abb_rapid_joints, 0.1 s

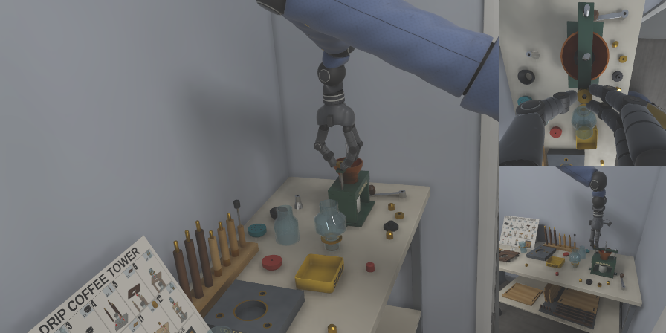R joints 119 20 104 104 59 21 -13, 423 -847 988, -1 0 -100, -91 41 1, 16, tips 0 -20 176, 15 20 178, -15 17 178. Torso joints 685. Base. Camera 506 687 1620, 11 -92 -37, -99 -6 -13
MoveAbsJ [119.5,20.0,104.1,104.4,58.5,20.9,-12.6], vmax, fine, tool0;
g_MoveTo 16.2;
Set_thumb [0.0,-20.2,175.9];
Set_index [15.2,19.9,178.1];
Set_middle [-15.2,17.1,177.6];
Set_torso [684.6];
Set_base [0.0,0.0,0.0];

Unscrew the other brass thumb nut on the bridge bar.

MoveAbsJ [116.7,19.5,101.8,104.0,63.0,19.4,-36.3], vmax, fine, tool0;
g_MoveTo 1.3;
Set_thumb [0.0,-11.2,172.5];
Set_index [15.2,12.8,175.9];
Set_middle [-15.2,11.6,175.9];
Set_base [0.1,-0.1,0.0];
